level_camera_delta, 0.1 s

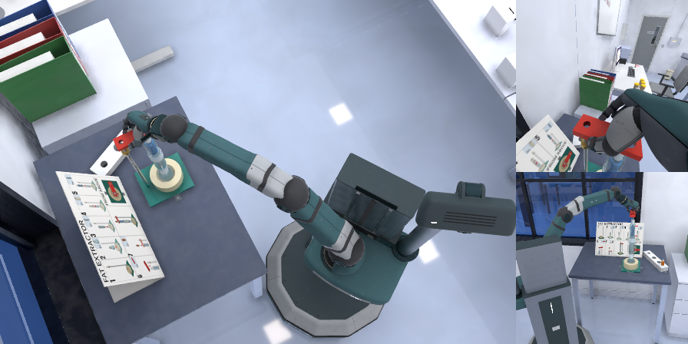R -406 1509 639, -50 83 -26, -44 1 90, 21, tips 15 22 124, 15 71 125, 7 45 62. Base. Camera 1959, -1 94 33, 100 1 0

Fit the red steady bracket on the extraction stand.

R494508502500500501485t502522494i503478494m500500500
